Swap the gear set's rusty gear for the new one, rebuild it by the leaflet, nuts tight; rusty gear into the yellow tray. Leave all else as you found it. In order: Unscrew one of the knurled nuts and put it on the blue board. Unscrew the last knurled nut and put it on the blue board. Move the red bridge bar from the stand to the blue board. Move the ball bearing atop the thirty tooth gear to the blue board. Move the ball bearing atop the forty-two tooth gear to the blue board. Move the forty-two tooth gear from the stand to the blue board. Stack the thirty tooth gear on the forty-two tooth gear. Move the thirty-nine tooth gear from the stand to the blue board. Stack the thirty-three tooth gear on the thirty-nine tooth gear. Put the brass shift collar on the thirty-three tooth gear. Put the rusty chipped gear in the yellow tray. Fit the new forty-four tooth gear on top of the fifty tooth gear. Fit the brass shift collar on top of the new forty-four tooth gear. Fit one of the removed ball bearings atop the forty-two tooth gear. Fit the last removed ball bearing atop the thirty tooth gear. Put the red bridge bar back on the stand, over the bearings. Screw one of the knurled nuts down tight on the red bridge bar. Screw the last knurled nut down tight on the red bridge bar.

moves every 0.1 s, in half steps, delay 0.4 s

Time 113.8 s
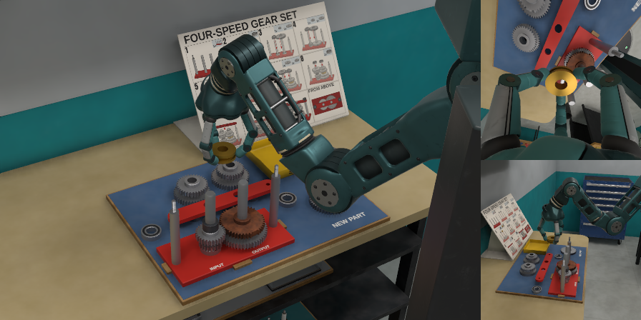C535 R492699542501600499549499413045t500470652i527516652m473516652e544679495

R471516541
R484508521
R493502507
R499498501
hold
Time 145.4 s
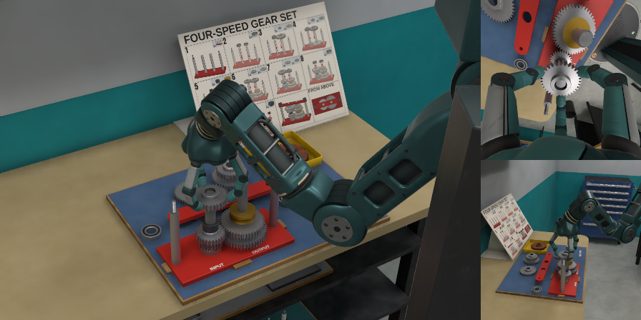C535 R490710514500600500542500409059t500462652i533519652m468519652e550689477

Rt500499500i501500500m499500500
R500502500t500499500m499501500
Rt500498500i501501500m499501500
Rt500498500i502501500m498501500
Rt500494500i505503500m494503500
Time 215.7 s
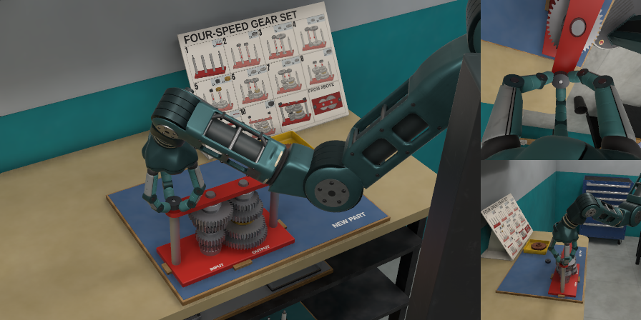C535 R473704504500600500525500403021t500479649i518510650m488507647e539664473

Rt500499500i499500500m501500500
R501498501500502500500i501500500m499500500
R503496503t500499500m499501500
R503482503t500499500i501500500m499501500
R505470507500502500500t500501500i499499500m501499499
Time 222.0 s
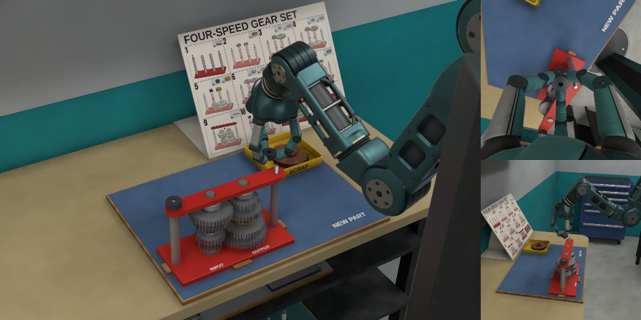C535 R520697538499600501546501411023t500480652i517510651m482510651e568675482

hold
hold
R501500499
hold
hold
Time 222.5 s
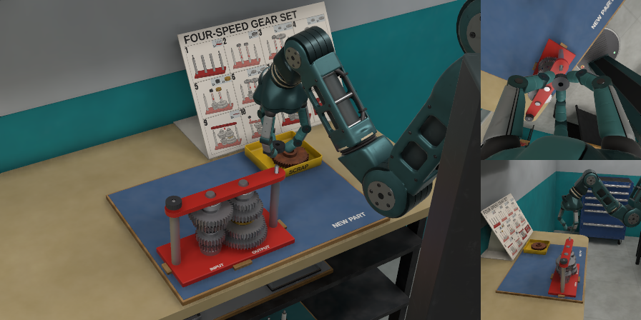C535 R522691533500600500552500414023t500480652i517510651m482510651e567675482

hold
R501514501500498500500
R503530500500494500500
R503538500
R503538500
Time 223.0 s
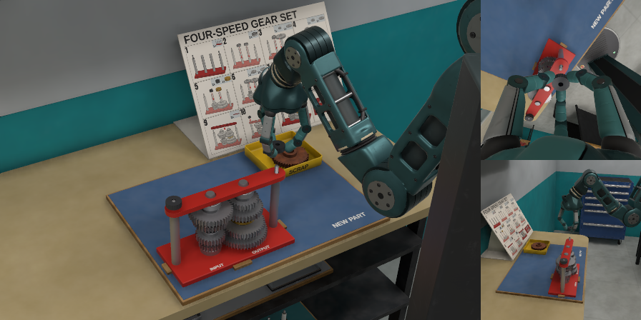C535 R522691533500600500552500414023t500480652i517510651m482510651e568675482

R500530500500498500500
R500520500
Rt500510496i488493494m513491494
Rt500511495i487493493m514491493
Rt500510496i488493494m513491494
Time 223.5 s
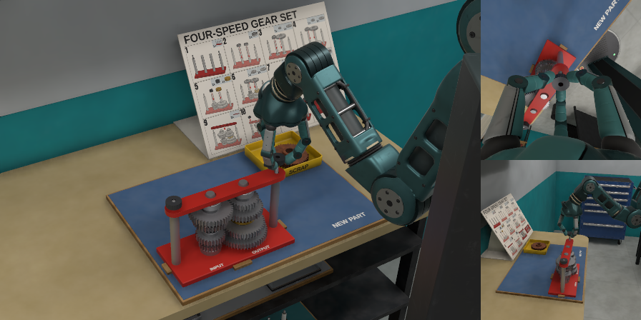C535 R522700533500600499554499416023t500480652i517510651m482510651e571677479

R501500499m513491493
Rt500512495i486492493m515490492
R501504499t500514494i485492492m516489491
R500510500t500515493i483491491m517488490
R500510497t500516492i481489489m520487488
R500504497500508500500t500518491i479488488m522486487
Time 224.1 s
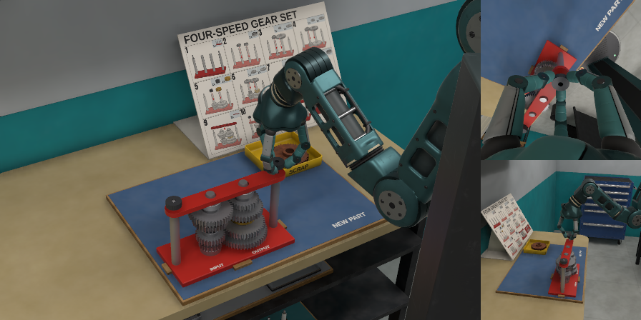C535 R522701533500600500555500416024t500480652i517510651m482510652e572677478

R501502496500544500500t500519491i478488487m523485486
R500502497500582500500t500519490i477487486m523485485
R500502497500600500500i478488486m523485485
R500502497500606497500t500515493i483490491m517489490
R500502497500606497500t500505498i494497497m506496497
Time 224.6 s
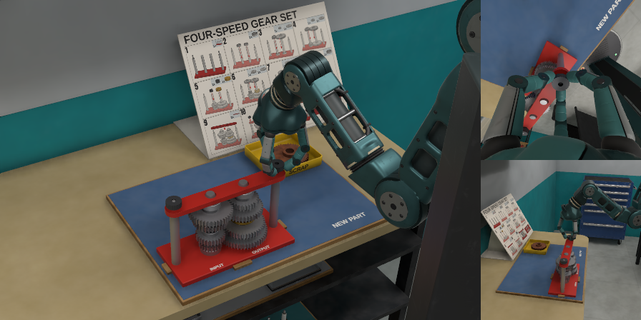C535 R522703533500600500543500410023t500480652i516509651m482510651e572677478

R500502497500598500500t500499500i501500500m499500500
R500502497500562500500t500499500i501501500
R497500500t500498500i501501500m499501500
R492496512500498497500t500498500i502501500m499501500
R484492521500488500500t500496500i503502500m497502500
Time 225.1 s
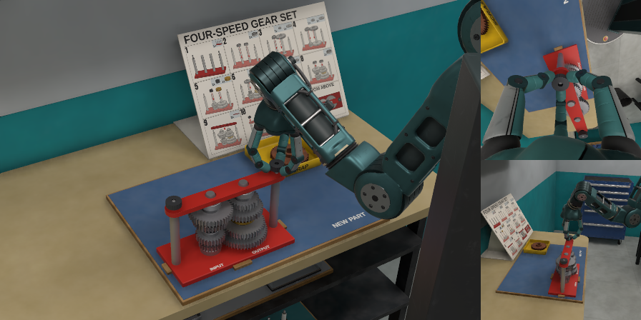C535 R522703533499600500454500411025t500479652i517510652m481511652e562674482

R468494506500484500500i502501499m498501500
R458496484500486500500t500498500
R486498474500498500500i495497497
R528500472500506500500i498499499m499500500
R555500469500502500500i500500501
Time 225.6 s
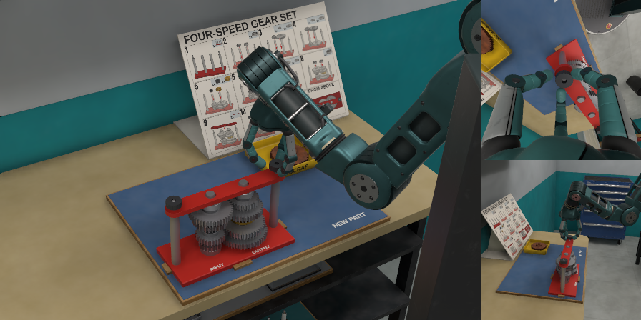C535 R519702535500600500451500413037t500474652i526515653m478512652e558672484

R565502467499494499500
R541500497t500508498
R512498535500500500500
R493500561t500500499i501500500m499500500
R489502571500500500500t500499500
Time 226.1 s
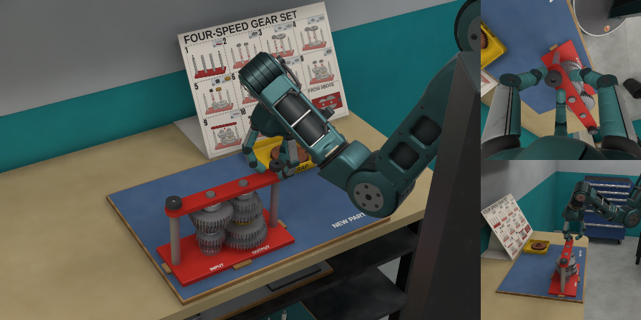C535 R525702528500600500454500411037t500471653i522513652m478513652e564675479

R479504538500496500500m507496498
R466500493500494500500
R453498463501494501500m501499500
R447498455501496501500
R478500461501496501500i493496498
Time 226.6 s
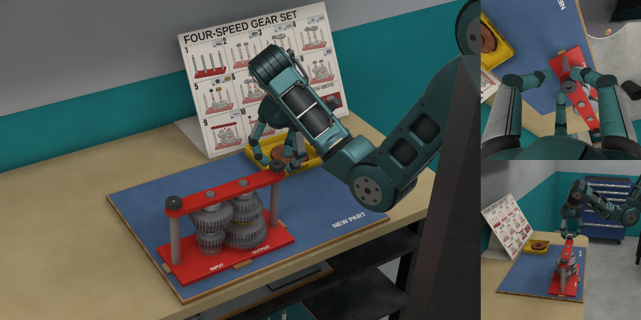C535 R523702539500600499456500410038t500473652i524514652m476514652e561673484

R525502472500494500500i497498499
R558504477499494499500t500501500i499500500
R572504477497496497500t500505499
R550500499497496500500t500509498
R512498535500496500500
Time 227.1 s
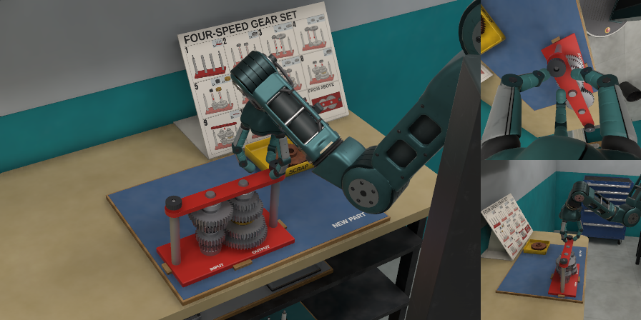C535 R517701531499600501461501408040t500468653i523513652m477513652e561673481

R486500560500496500500t500501500
R478502569501496499500t500499500
R475504537500496500500m507496498
R467502489500496500500
R458496457501496501500m501500500
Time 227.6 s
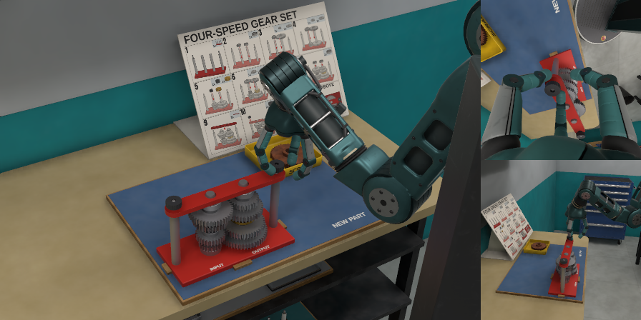C535 R526701533500600500466500406041t500474652i523513652m471517654e565674481

R453496447503494503500
R484500458501494501500i494496498
R527504476500494500500
R559504486i499500500
R574504486496496499500t500505499
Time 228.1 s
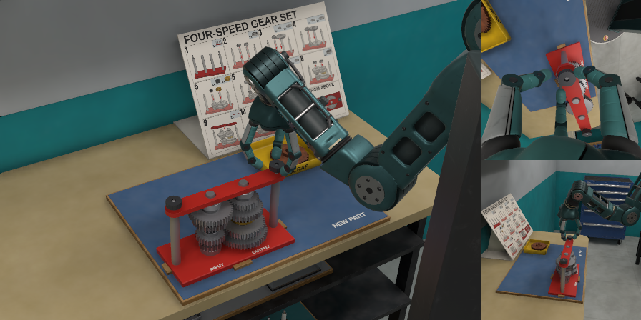C535 R517701532500600500470500404039t500473652i525515653m477513652e560673482

R550502505497496500500t500509498
R509498535500496500500
R479500556500496497500t500501500
R469500567501496499500t500499500
R469504534500496500500m507496498
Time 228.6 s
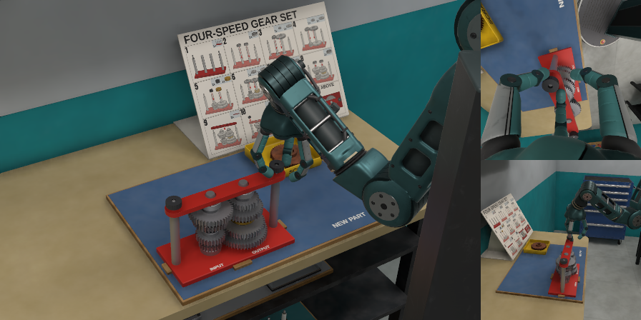C535 R528702530499600500475500403038t500472652i523513652m476514653e568676477

R467502486500494500500
R464496451501494501500m501499500
R459498441503496503500
R488500457501496501500i494496498
R532502480500494500500
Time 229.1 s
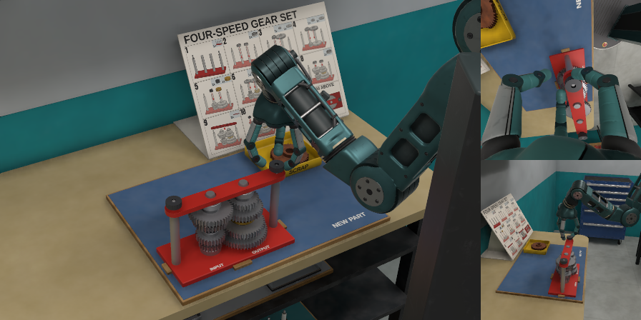C535 R521702538501600499480499402041t500473652i528516653m477514652e563674483

R562504494499494499500t500501500i499500500
R576504496497496497500t500505499
R547502510497496500500t500509499
R503496535500496500500t500505499
R473498554500496500500t500501500
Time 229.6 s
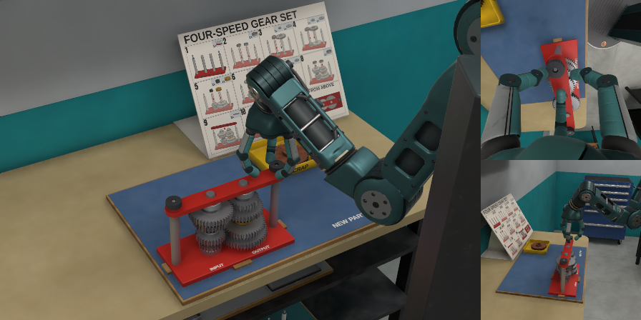C535 R521702530500600501486501401042t500466654i523513652m477513653e567676477

R465500565503496500500t500499500
R478504551m507496497
R498502523500500500500t500499500
Rm501499500
hold
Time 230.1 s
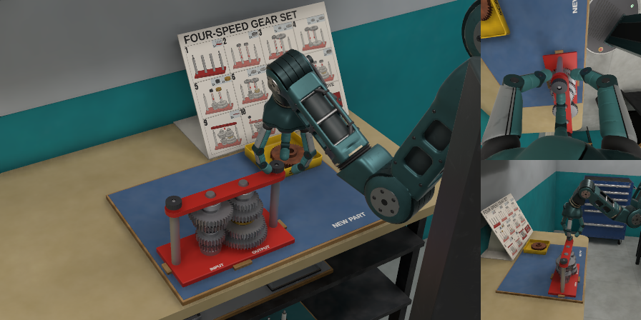C535 R523702538500600500491500400039t500474652i523513653m473515654e566675482

hold
R493502499
R485504492500498500500
R477502471500496500500
R471498452500494500500
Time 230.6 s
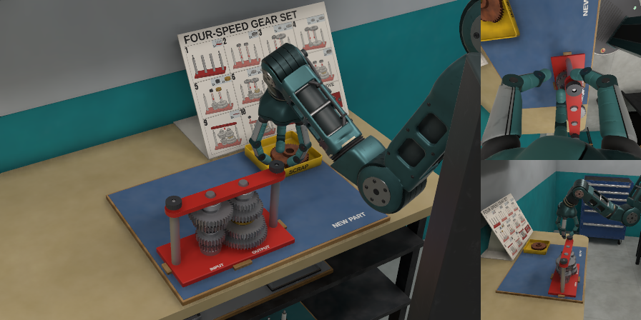C535 R524702540500600500491500400037t500473653i523513653m477513653e565674483

R463498440499494501500
R479500451499494501500
R519500476500494500500
R552502496500494500500
R574502502499494499500
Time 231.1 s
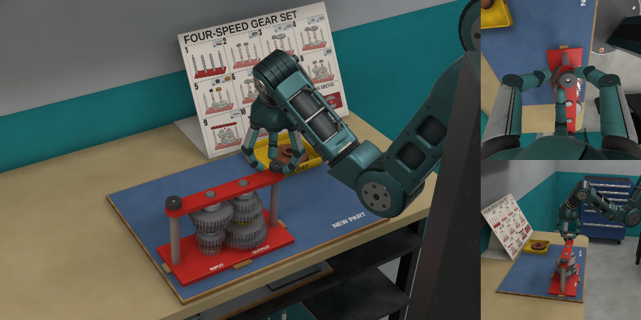C535 R518702532500600500495500400040t500473653i527515654m477513653e564675480

R563502508496496499500t500507498
R518498527499496499500t500508498
R477498546501494499500t500502500
R458500559503494500500
R457502545500496500500t500499500m506497498
